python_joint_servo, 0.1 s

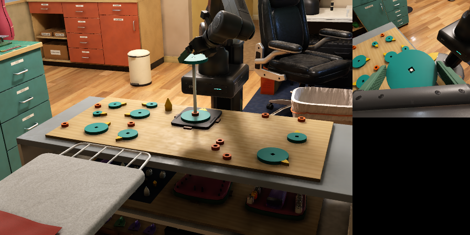R joints -29 45 73 -25 109 -28, 504 78 272, -41 -68 -61, -86 51 0, 106. Torso joints 498. Base. Camera 1922 642 662, -84 -38 -38, -40 92 -5
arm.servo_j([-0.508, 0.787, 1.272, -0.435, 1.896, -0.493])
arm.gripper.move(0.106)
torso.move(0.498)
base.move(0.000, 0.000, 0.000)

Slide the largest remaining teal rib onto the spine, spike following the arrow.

arm.servo_j([-0.509, 0.814, 1.292, -0.428, 1.852, -0.471])
arm.gripper.move(0.096)
